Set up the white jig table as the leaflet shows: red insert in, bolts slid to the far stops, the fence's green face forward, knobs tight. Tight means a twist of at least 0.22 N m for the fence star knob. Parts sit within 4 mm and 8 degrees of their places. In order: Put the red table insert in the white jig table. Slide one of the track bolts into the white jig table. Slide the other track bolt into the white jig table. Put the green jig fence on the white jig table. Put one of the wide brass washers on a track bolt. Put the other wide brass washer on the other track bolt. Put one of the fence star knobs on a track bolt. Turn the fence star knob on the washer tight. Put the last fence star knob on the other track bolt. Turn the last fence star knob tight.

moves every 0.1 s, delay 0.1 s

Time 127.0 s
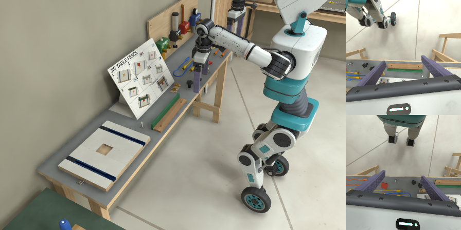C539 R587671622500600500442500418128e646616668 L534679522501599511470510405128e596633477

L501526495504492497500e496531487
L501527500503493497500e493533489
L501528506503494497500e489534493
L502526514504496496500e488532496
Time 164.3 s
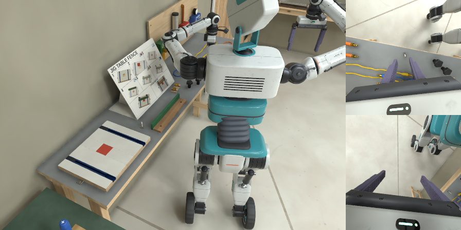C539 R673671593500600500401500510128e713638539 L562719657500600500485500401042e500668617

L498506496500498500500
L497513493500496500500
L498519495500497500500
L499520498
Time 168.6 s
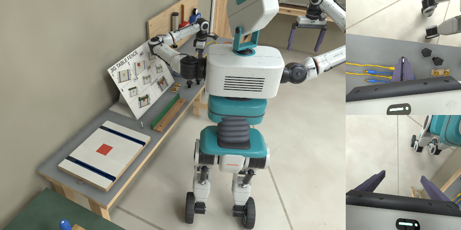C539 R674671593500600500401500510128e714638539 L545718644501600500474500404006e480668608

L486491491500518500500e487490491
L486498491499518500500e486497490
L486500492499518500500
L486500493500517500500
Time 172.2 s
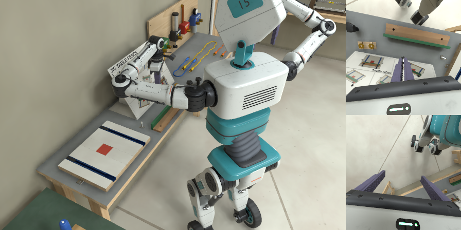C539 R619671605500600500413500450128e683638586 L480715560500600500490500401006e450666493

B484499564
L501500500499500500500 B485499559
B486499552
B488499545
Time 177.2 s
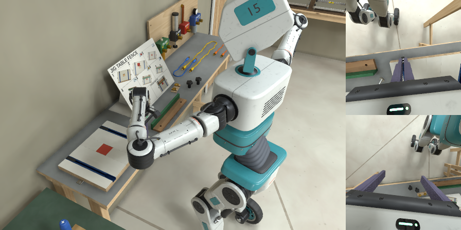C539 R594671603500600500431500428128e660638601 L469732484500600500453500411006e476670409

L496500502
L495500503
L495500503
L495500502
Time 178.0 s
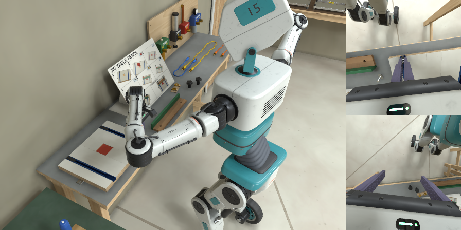C539 R594671603500600500431500428128e660638601 L465732486500600500453500411006e474671412

L495501503
L495501503
L496501502
L496500502
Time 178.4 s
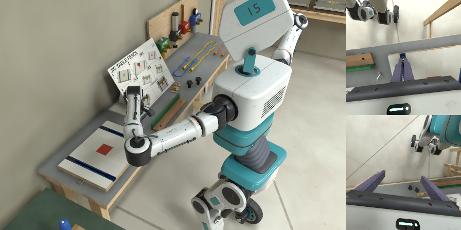C539 R594671603500600500431500428128e660638601 L463733487500600500454500411006e473671413

L495500502
L495500503
L496500502
L497500501
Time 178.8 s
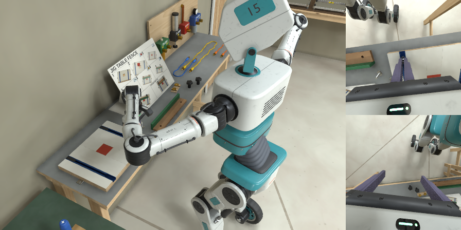C539 R594671603500600500431500428128e660638601 L461733488500600500453500412006e473672414

hold
L500500500
hold
L498500501
L490500505e496497507
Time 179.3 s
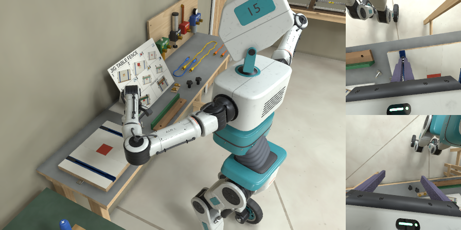C539 R594671603500600500431500428128e660638601 L460733488500600500454500411006e472672415

L481500510
L474500514
L470500516
L469500517
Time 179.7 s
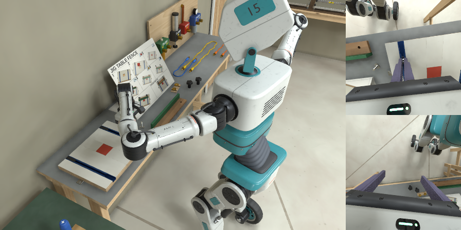C539 R594671603500600500431500428128e660638601 L450733494501600500453500411006e469672422

L469500517
L469500517
L469500517
L471500516
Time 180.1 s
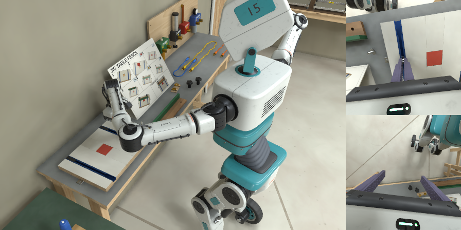C539 R594671603500600500431500428128e660638601 L436733502501600500453500412006e465673433

L473500515
L479500512
L486500508
L489500506
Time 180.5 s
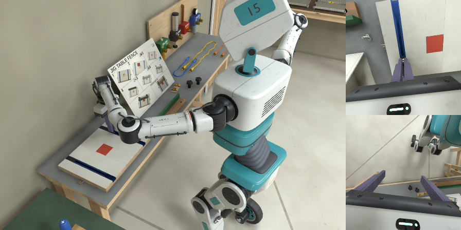C539 R594671603500600500431500428128e660638601 L427733507501600500454500411006e463673442

L490500505
L494500503500500501500
hold
hold
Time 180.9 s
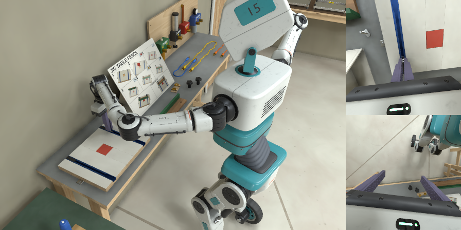C539 R594671603500600500431500428128e660638601 L424733508500600499453499412006e463673445

L500500500500500500500
hold
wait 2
L500500500500500500512
hold
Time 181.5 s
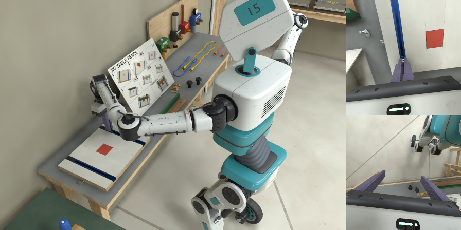C539 R594671603500600500431500428128e660638601 L424733508501600499453499412006e463673445

hold
hold
hold
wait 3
L499486501501500501500
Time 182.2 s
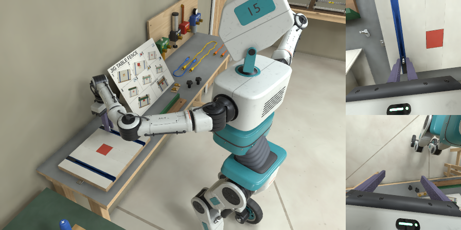C539 R594671603500600500431500428128e660638601 L424733508501600499453499412018e463673445

L500472502502499501524
L512468505501496501500
L526472508500492500500
L538483511500488500500
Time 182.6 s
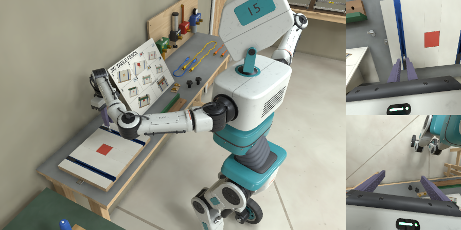C539 R594671603500600500431500428128e660638601 L428722510499600501457500410018e463669444

L547495514500485499500
L551500515500485499500e500501500
L551501515500485499500e499498505
L547505514500485499500
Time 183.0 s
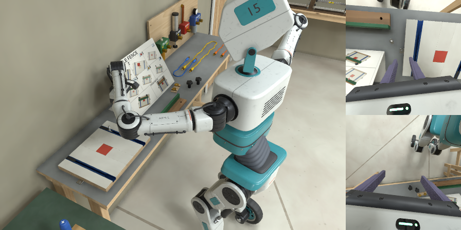C539 R593671603500600500431500428128e660639601 L448719516498600501478500402042e463669444

L541512512500487499500
L525519508500493499500
L509523503500498499500
L501516500
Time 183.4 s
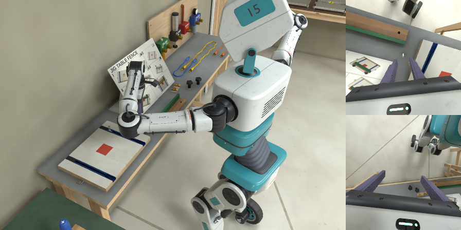C539 R594671603500600500431500428128e660639601 L462725520498600500493500400042e463673446

L500506500
hold
hold
L500510500500500499482
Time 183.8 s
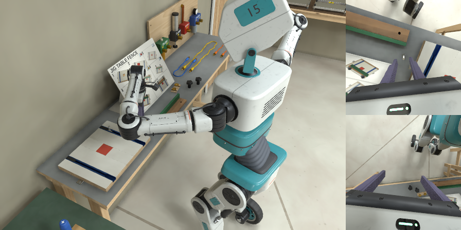C539 R594671603500600500431500428128e660639601 L463728520499600501493500400042e463673446

L500520499500499498500
L500522499
L500517500
L501509500
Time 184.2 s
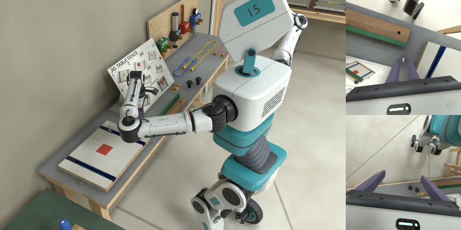C539 R594671603500600500431500428128e660639601 L463736520501600500494500400024e463677445

hold
hold
L500500500500500500476
hold
hold
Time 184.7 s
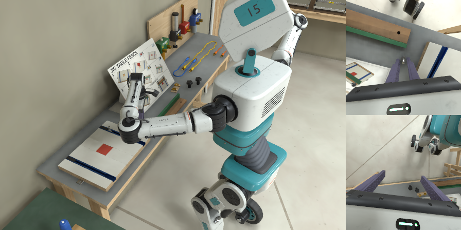C539 R594671603500600500431500428128e660639601 L463737520500600500494500400023e463677445

hold
hold
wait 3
L500486500
L499471499
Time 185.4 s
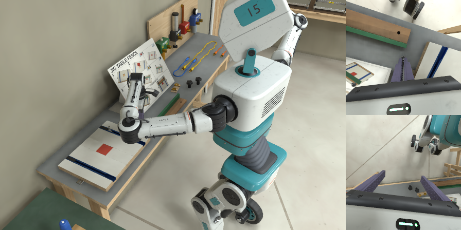C539 R594671603500600500431500428128e660639601 L463736520501600500494500400006e463676445

L498460492499501500500
L496456482499503500500
L494465469499505500500
L491478457499506500500e506489463
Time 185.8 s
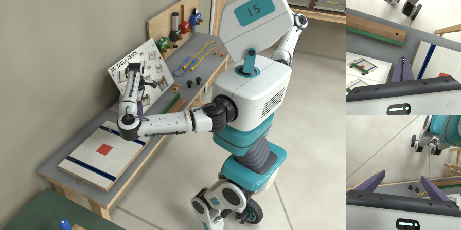C539 R594671603500600500431500428128e660639601 L462719515500600500491500400006e463670440

L490490451500507500500
L489497449500507500500
L489500448499507500500
L489501448499507500500
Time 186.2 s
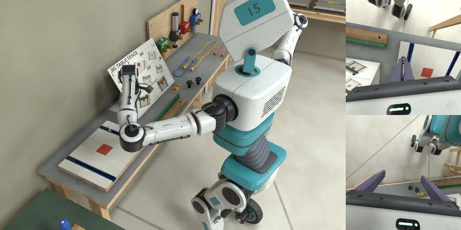C539 R594671603500600500431500428128e660639601 L457715492500600501480501402006e470668418

L489500448499507500500
L489500448499507500500
L489500449499507500500
L489500449499507500500
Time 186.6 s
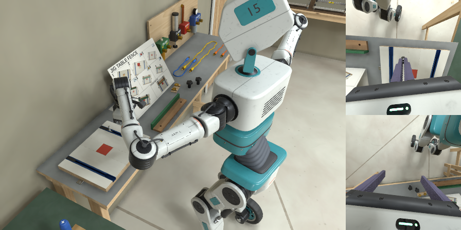C539 R594671603500600500431500428128e660639601 L453715469500600500470500405006e483667400

L489500448499507500500
L489500448499507500500
L489501448500507500500e528498478
L490506451500507500500e526499482
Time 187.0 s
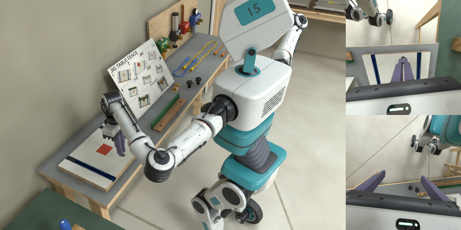C539 R594671603500600500431500428128e660638601 L448715446500600500459500409006e496665389

L492522464499505500500e521500486
L495537478499503501500
L498537490499502501500
L500529497
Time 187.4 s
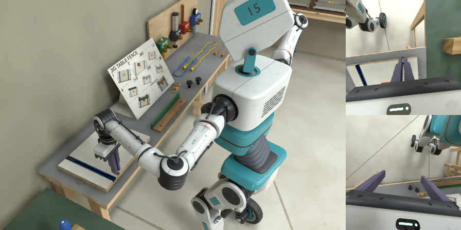C539 R593671603500600500431500428128e660638601 L445726432500600500453500412006e503664384

L500516501
hold
hold
hold
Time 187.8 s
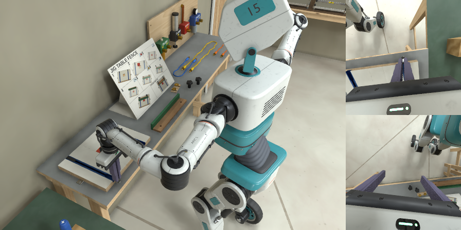C539 R594671603500600500431500428128e660638601 L445732432499600499453499412006e503664384

L499500500
L497501501501500499500
L496501502
L495500502
L495500503
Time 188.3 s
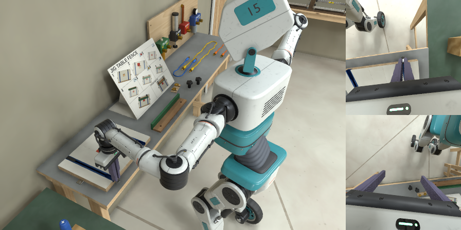C539 R593671603500600500431500428128e660638601 L444732432501600500453501412006e502664385

L496500503
L496500502
L495500502
L495500503
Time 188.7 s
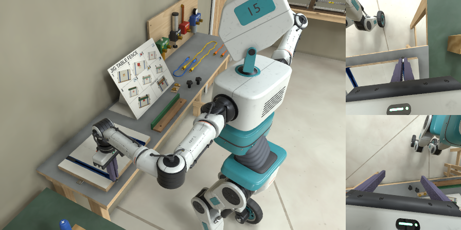C539 R594671603500600500431500428128e660638601 L442732433500600500453501412006e500665386

L495500503
L495500502
L496500502
L496501503
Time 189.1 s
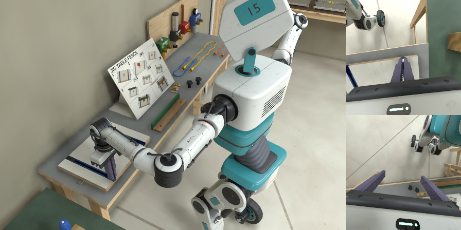C539 R594671603500600500431500428128e660638601 L440733434501600500453501412006e498665388

L495501503
L495501503
L496501502
L496501502
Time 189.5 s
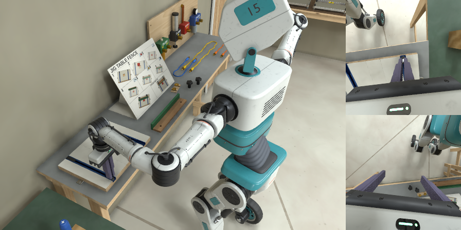C539 R594671603500600500431500428128e660638601 L438733436501600500453501412006e496665389

L495501503
L495501503
L495501503
L495501502
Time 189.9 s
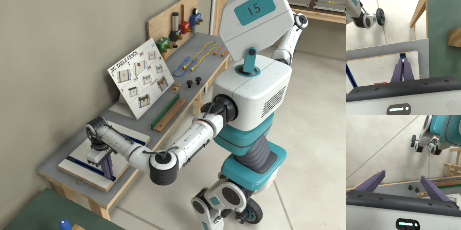C539 R594671603500600500431500428128e660638601 L436733437501600500453500412006e494665390

L495501502
L496501502
hold
hold
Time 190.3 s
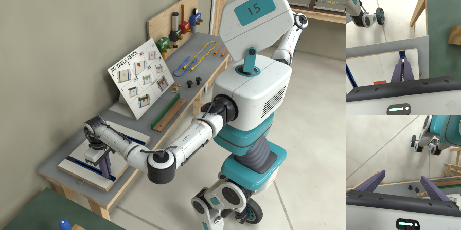C539 R594671603500600500431500428128e660638601 L434733437501600500453500412006e493666391

hold
L490501506
L479501512
L473501515
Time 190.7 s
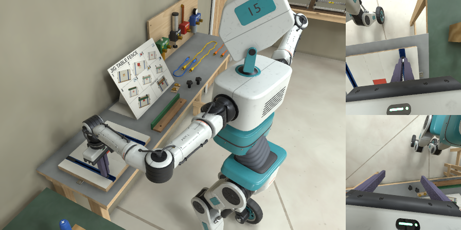C539 R594671603500600500431500428128e660638601 L429733440501600501453501412006e489667395

L471502516
L469502517500499501500
L468502517
L468502517
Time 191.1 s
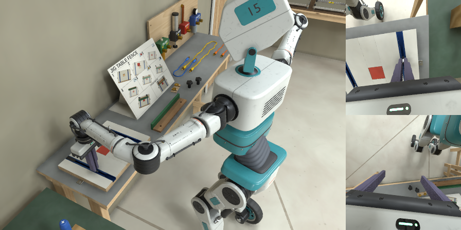C539 R594671603500600500431500428128e660638601 L416733447501600501454501411006e478669406

L469502517
L470502517
L471502516e483498532
L478502512e489499526
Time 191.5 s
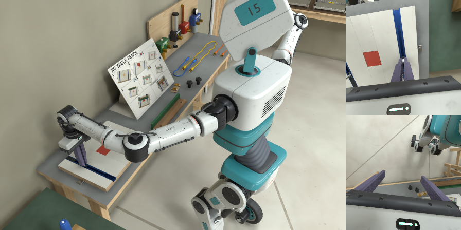C539 R594671603500600500431500428128e660638601 L403733454501600500454501411006e469670421

L484502508e493501518
L488502506500500501500e495499514
L489502506e495499514
hold
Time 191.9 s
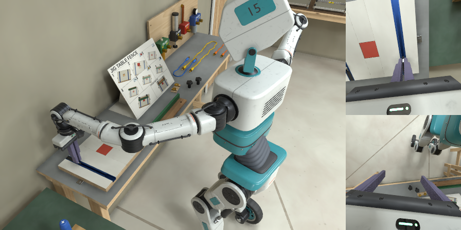C539 R594671603500600500431500428128e660638601 L397733457501600500454500411006e466670429

hold
L497502501
hold
hold
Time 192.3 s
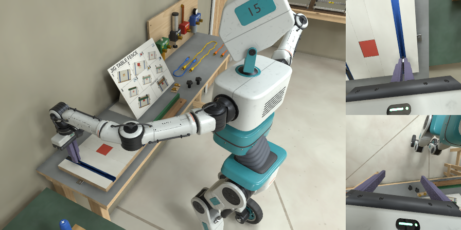C539 R594671603500600500431500428128e660638601 L397733457501600500454500411006e466670429

L499501500500500500500
hold
hold
hold
L500500500500500500500
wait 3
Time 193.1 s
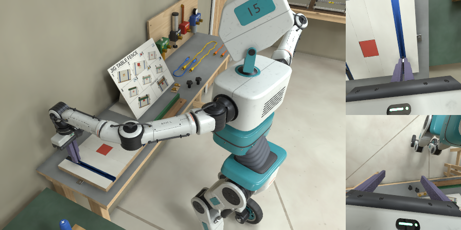C539 R594671603500600500431500428128e660638601 L397733457501600500454500411006e466670429

L500500500500500500512
hold
hold
hold
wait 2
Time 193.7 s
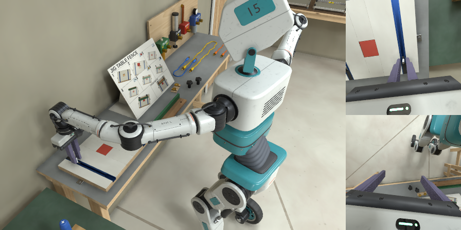C539 R594671603500600500431500428128e660638601 L397733457501600500454500411018e466670429

L498488501501500502500
L499476503501501503532
L507470508500505502500
L517472516500509501500
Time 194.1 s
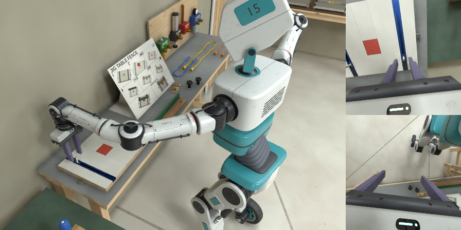C539 R594671603500600500431500428128e660638601 L398724459498600500451499413050e467667427

L527483526500513500500
L535495532500516500500
L538500535500517499500
L539501535500518499500
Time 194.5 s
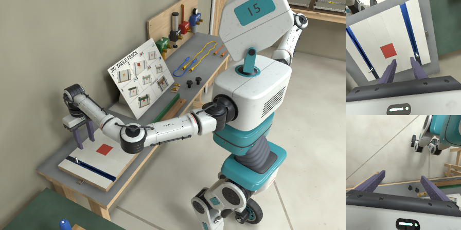C539 R594671603500600500431500428128e660638601 L412720472497600500432499426050e468668423

L539501536501518499500e501499500
L538501535501518499500e499498505
L538501536500518499500e497499508
L539501536500518499500
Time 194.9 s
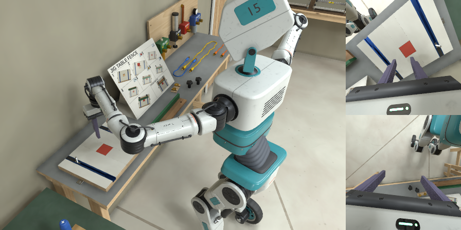C539 R594671603500600500431500428128e660638601 L429720488498600501415498448050e468667424

L539500535501518499500
L538500535500518499500
L538500535500518499500
L538500535500517499500
